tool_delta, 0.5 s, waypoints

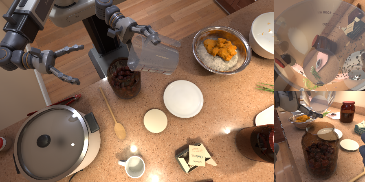R -241 491 284, 98 18 1, 1 -1 -100, 126, tips 0 -75 146, 12 74 147, -12 74 147. L 22 447 299, 66 11 -75, -40 89 -22, 114, tips 0 77 144, 12 -56 150, -12 -53 147. Camera 749, -3 94 33, 100 3 0

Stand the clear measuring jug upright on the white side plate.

R500500500t500500500i500500500m500500500 L434523565460482447486t500476507i500514501m500530498
